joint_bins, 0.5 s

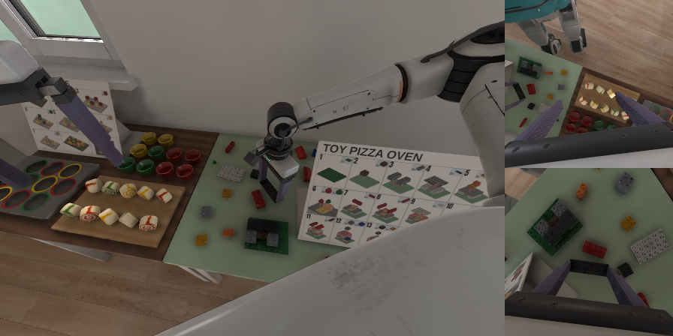R joints 104 42 -121 113 -88 67 -33, 412 -190 64, 0 0 -100, 98 18 0, 89. L joints 118 44 -92 102 -66 103 -120, 419 201 317, 0 0 -100, 0 100 0, 128. Torso joints 308. Base. Head -20 50. Camera 143 -26 532, 60 -22 -77, -34 -94 0

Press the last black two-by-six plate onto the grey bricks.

136 119 129 158 124 129 94 152 128 128 128 128 128 128 128 255 128 128 128 128 128 128
